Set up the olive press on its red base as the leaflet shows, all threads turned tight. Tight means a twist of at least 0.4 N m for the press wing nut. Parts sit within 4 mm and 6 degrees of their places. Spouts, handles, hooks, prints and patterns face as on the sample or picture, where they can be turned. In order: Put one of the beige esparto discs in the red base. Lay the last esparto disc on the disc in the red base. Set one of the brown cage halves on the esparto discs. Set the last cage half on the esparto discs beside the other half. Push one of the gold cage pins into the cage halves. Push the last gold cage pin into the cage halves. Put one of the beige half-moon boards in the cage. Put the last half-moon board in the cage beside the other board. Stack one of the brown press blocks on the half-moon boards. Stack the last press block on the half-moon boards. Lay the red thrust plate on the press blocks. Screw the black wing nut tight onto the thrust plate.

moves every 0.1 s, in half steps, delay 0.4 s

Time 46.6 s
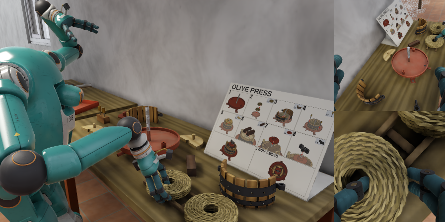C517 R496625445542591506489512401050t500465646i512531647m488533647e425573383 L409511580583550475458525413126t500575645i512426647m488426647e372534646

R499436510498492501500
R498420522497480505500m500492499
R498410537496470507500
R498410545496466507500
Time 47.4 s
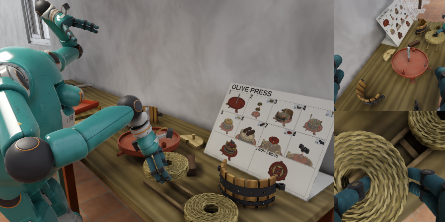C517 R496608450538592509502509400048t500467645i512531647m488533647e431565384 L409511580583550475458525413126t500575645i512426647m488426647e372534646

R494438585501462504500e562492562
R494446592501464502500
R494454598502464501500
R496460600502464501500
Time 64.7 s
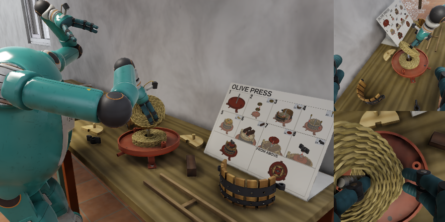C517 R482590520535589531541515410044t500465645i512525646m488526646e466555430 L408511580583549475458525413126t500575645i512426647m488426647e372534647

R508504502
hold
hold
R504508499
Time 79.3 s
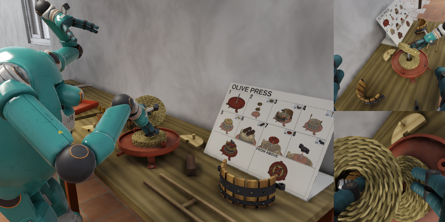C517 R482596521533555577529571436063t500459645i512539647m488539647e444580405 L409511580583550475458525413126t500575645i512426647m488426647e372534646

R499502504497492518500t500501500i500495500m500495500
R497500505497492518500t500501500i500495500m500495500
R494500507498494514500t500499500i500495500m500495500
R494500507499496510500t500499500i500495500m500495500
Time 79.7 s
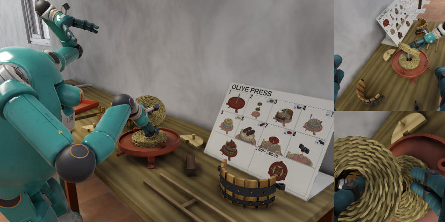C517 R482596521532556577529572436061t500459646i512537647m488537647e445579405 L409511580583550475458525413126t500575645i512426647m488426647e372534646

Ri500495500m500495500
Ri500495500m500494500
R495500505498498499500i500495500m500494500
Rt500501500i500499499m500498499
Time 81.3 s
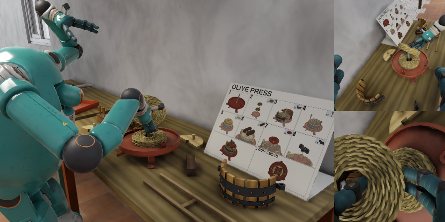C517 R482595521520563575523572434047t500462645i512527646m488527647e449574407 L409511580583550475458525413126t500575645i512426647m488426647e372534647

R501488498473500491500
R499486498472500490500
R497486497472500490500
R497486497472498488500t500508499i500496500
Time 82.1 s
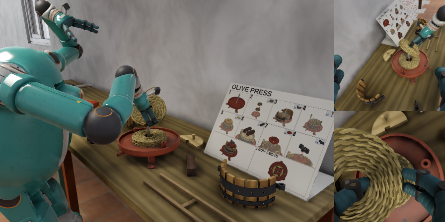C517 R482589519531583546531537412045t500464645i512525646m488526646e462558420 L409511580583550475458525413126t500575645i512426647m488426647e372534646

R498490499479500492500
R498492499481500493500t500509498i500493498m500492498
R498492499483500493500
hold
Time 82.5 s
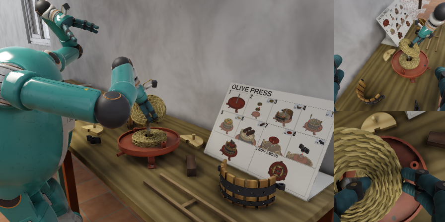C517 R482587518537587532533519408042t500465645i512524647m488524647e465552427 L409511580583550475458525413126t500575645i512426647m488426647e372534646

R500500500496500499500
Rt500506500i500497500m500498500
Rt500506499
hold
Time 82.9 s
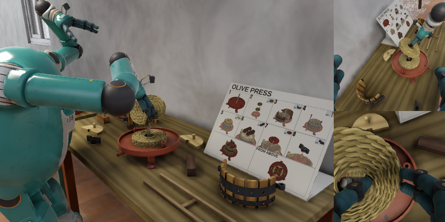C517 R482585518542589519534504406038t500467645i512522646m488522646e468547434 L409511580583550475458525413126t500575645i512426647m488426647e372534646

R501500502t500507499i500495499m500497500
R501500504m500497499
R500500506t500506499
R500500508
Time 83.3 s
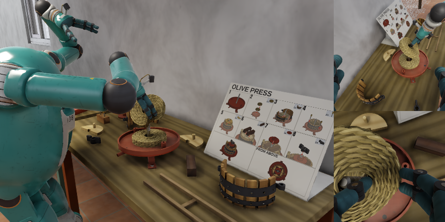C517 R482584518543589517534502406038t500467645i512522647m488521646e468547435 L409511580583550475458525413126t500575645i512426647m488426647e372534646

R500500508t500506499m500496499
R500502508t500503500i500497499m500496500
Rt500503500i500496499m500496500
R499500502t500502501i500497501m500497501
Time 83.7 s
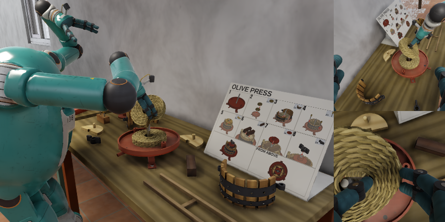C517 R482584519543589517534502406034t500470645i512521647m488520646e468547436 L409511580583550475458525413126t500575645i512426647m488426647e372534646

Rt500502501m500497501
Rt500503501i500497501m500497501
Rt500504500i500495500m500496500
Rt500504500i500495500m500495500
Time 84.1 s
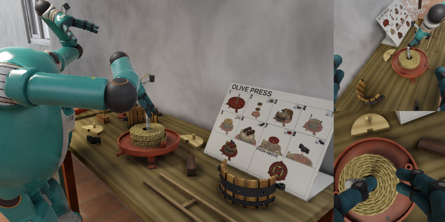C517 R482585520543589517534502406025t500474644i512516646m488516646e468547437 L409511580583550475458525413126t500575645i512426647m488426647e372534646

Rt500504500i500495500m500495500
Rt500504500i500495500m500495500
Rt500504500i500495500m500495500
Rt500504500i500495500m500495500
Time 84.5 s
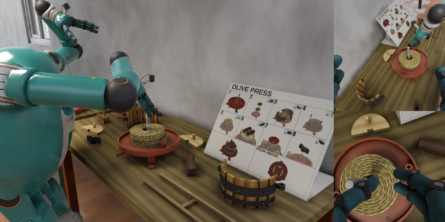C517 R482584520543589517534502406018t500477645i512513647m488513647e468547437 L409511580583550475458525413126t500575645i512426647m488426647e372534646

Rt500504500
Rt500504501
R494500490t500496501i500513500m500513500
R483500472500502500500t500492500i500517500m500517500
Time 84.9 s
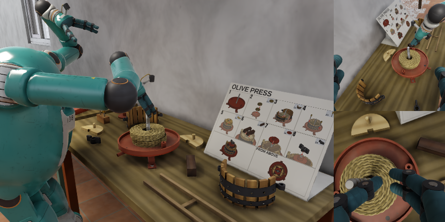C517 R482584520543589517534502406008t500482645i512507647m488507647e468547437 L409511580583550475458525413126t500575645i512426647m488426647e372534646

R465504461504508499500
R449510467510520501500
R436518491514526502500e500514506
R427532526515526500500e508506548
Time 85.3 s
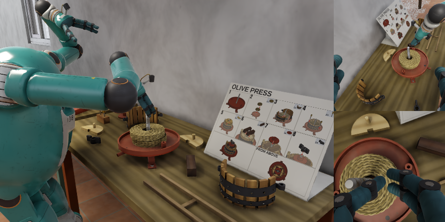C517 R481585520543589517534502406004t500485646i512506647m488506647e468547437 L409511580583550475458525413126t500575645i512426647m488426647e372534646

R426538552513524499500e511492582
R430538568512522501500e510480602
R438534575512524501500e502478608
R448530577514526502500e494486608
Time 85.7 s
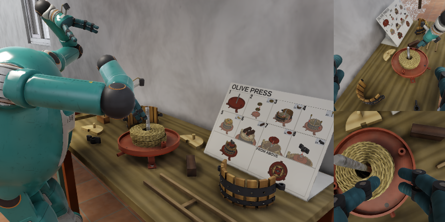C517 R471587514545587518522509403026t500478645i512521647m488521647e467549433 L409511580583550475458525413126t500575645i512426647m488426647e372534646

R462520571516526502500e489482594
R475516553514522502500e490486568
R487506534510514501500
R496500515
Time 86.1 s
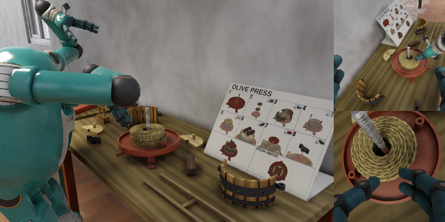C517 R456595527548585518505518402026t500478645i512521647m488521647e469547454 L409511580583550475458525413126t500575645i512426647m488426647e372534647

hold
R500500500
hold
R500506500
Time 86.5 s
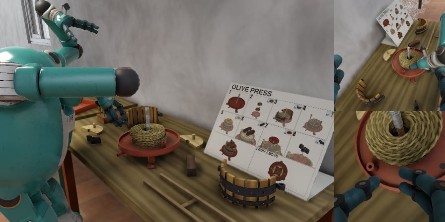C517 R451598539551584519490528404026t500478645i512521647m488521647e467544469 L409511580583550475458525413126t500575645i512426647m488426647e372534646

R504516499
R506526500
R506530500
R502524499
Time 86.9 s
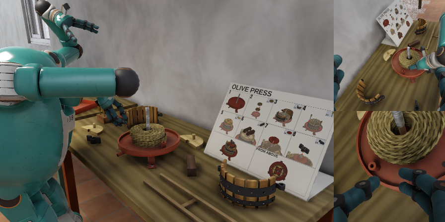C517 R450598540551584519490528405026t500478645i512521647m488521647e467544470 L409511580583550475458525413126t500575645i512426647m488426647e372534646

R501512498
hold
hold
R502502501498500506500
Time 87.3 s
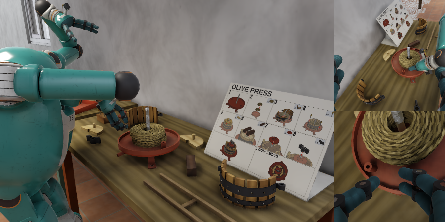C517 R452604540551584519490528405026t500478645i512521647m488521647e466547469 L409511580583550475458525413126t500575645i512426647m488426647e372534646

R502504499497500510500
R502504499497500512500
R502506499495500511500
R503506497495500511500
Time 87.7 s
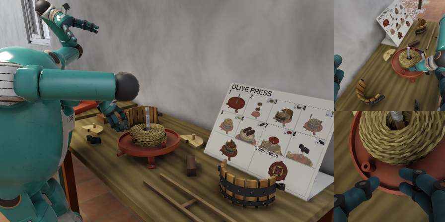C517 R452604540551584519490528405026t500478645i512521647m488521647e466548469 L409511580583550475458525413126t500575645i512426647m488426647e372534646

R503506497495500511500
R502506499497500512500
R502506499497500510500
R509504498498500508500
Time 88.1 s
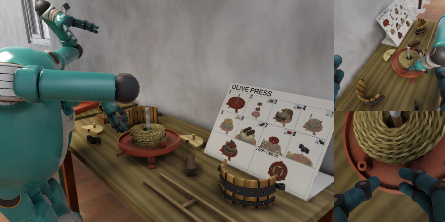C517 R452606539543589516487524404026t500478645i512521647m488521647e467548467 L409511580583550475458525413126t500575645i512426647m488426647e372534646

R513502499
R513500499499500502500
R511500499
R508500500
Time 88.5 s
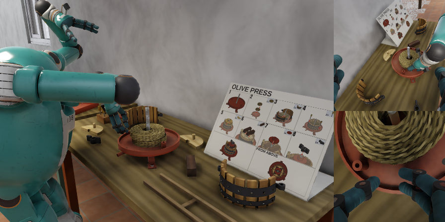C517 R453607538536592514485520403026t500478645i512521647m488521647e467549465 L409511580583550475458525413126t500575645i512426647m488426647e372534646

hold
hold
hold
R496476499
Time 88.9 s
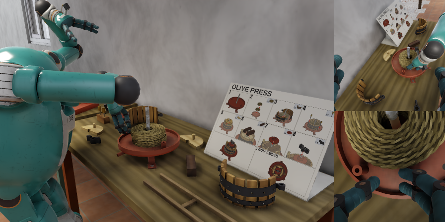C517 R455607538535593514485520403026t500478645i512521647m488521647e467549463 L409511580583550475458525413126t500575645i512426647m488426647e372534646

R494452498
R497436497500502500500
R504434486500504500500
R524444459500508500500
R546460430500512500500
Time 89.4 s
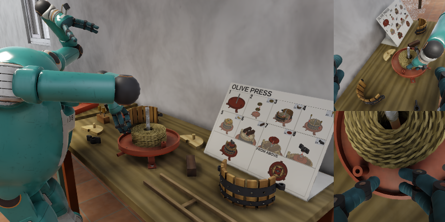C517 R455605538535593514485520403026t500478645i512521647m488521647e468548463 L409511580583550475458525413126t500575645i512426647m488426647e372534646

R557478412502512501500
R558488408502512501500
R556496407500514500500
R556498409500514500500
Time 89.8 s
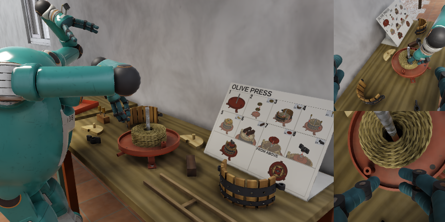C517 R457592534536593513482520404026t500478645i512521647m488521647e469540460 L409511580583550475458525413126t500575645i512426647m488426647e372534646

R558500408501512498500
R558500408501512498500
R556502407502514499500e463486405
R556502407502514499500
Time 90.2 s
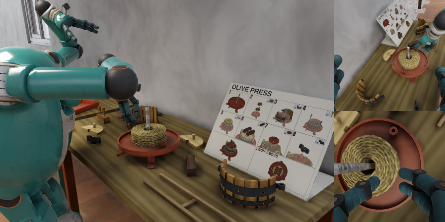C517 R469589515536593510473521406026t500478645i512521647m488521647e469539437 L409511580583550475458525413126t500575645i512426647m488426647e372534646

R556504407500514500500
R558504410500514500500
R558504410502514499500
R558504408503514497500
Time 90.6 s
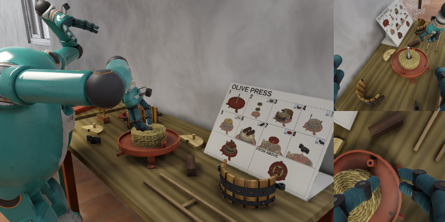C517 R481589495538592508464523410026t500478645i512521647m488521647e462537415 L409511580583550475458525413126t500575645i512426647m488426647e372534646

R556506409502514499500
R552508415502514499500
R544506431501512498500
R533504449501508498500
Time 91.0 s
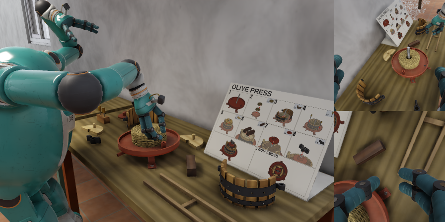C517 R494590475539592505455524414026t500478645i512521647m488521647e452535399 L409511580583550475458525413126t500575645i512426647m488426647e372534646

R517502474
hold
hold
hold
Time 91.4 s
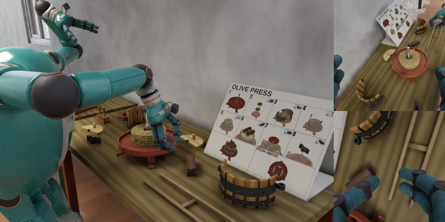C517 R505591457540592503447526419026t500478645i512521647m488521647e444534390 L409511580583550475458525413126t500575645i512426647m488426647e372534646

hold
hold
L506500502498498501500
L518502503495496505500
